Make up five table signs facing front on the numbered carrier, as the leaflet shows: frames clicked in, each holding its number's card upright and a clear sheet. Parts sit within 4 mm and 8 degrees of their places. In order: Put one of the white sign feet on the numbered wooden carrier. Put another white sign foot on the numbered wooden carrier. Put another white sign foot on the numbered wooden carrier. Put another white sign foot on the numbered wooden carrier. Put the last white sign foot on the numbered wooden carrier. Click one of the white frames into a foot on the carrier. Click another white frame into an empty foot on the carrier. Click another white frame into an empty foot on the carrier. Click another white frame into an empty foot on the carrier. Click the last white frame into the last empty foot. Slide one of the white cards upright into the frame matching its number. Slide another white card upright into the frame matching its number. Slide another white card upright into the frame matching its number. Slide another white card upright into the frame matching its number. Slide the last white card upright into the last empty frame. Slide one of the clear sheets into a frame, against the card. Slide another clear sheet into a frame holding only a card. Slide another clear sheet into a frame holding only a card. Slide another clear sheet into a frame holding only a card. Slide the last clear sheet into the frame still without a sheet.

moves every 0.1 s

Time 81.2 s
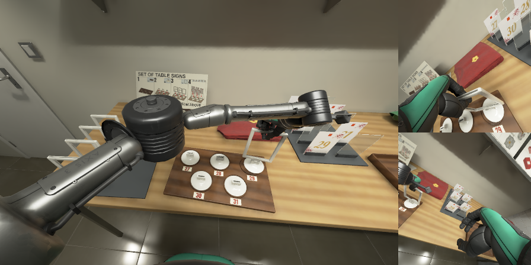C543 R622529276500600500529500596022t515528624i524565625m506565625r490540566l479539559e619535188 L563593341490600502498502400000t515453621i524452625m506453623r490457556l478458550e482542298 E504541

L500504500
L500503500
hold
hold
L498500500499499500500
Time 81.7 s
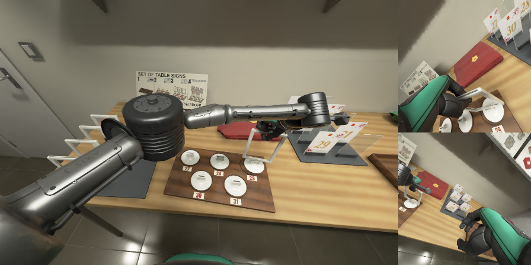C543 R622529276500600500529500596022t515528624i524565625m506565625r490540566l479539559e619535188 L563593341490600502498502400000t515453621i524453625m506453623r490457556l478458550e482542298 E504541

L497500500499497500500
L496500500500496500500
L496500500500496500500
L496500500500497500500
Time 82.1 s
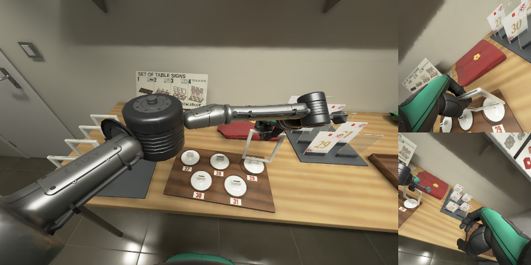C543 R622529276500600500529500596022t515528624i524565625m506565625r490540566l479539559e619535188 L561593341490600501503501400000t515453621i524453625m506453623r490457556l478458550e482542298 E504541

L496500500500497500500
L497499500500497501500
L497500500499496501500
hold
